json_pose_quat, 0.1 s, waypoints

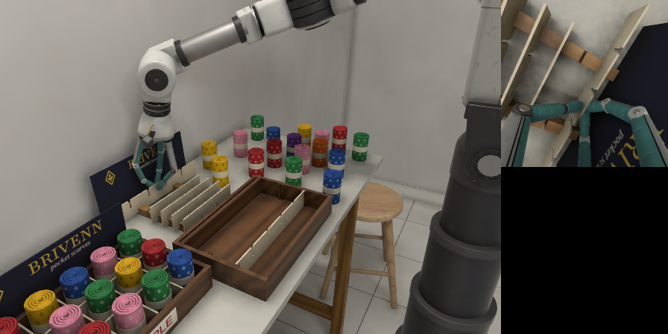R 687 44 46, 19 0 -98, 98 0 19, 0, tips 0 -8 198, 4 2 199, -4 2 199. Base. Camera 28 640 531, 48 -75 -46, -85 -53 -2
{"arm": {"position": [0.687, 0.044, 0.046], "rotation": [0.067, 0.702, 0.705, 0.067], "gripper": 0.000, "thumb": [0.000, -0.008, 0.198], "index": [0.004, 0.002, 0.199], "middle": [-0.004, 0.002, 0.199]}, "base": [0.000, 0.000, 0.000]}

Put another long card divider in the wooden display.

{"arm": {"position": [0.687, 0.045, 0.052], "gripper": 0.066, "thumb": [0.000, 0.028, 0.180], "index": [-0.039, -0.023, 0.169], "middle": [0.038, -0.023, 0.169]}}
